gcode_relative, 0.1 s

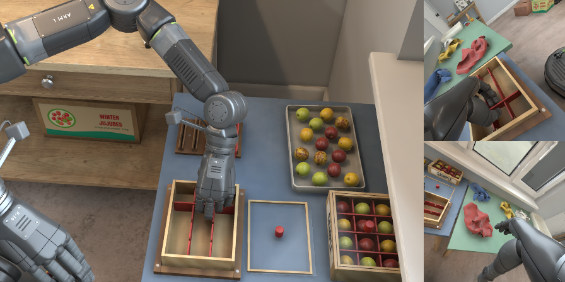R 429 -75 267, 0 0 -100, 100 -9 0, 96, tips 15 -12 123, 21 106 124, 4 106 125, -13 107 122, -28 104 102. L 539 255 37, -10 4 -99, -25 97 7, 11, tips 15 -33 124, 21 -59 124, 4 -59 122, -10 -40 66, -21 -39 60. Camera 801 -382 1034, -24 61 -76, 93 36 0

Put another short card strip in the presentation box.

T2 G91 G1 X0.0 Y0.2 Z4.5 A0.0 B0.0 C0.0 S10.6
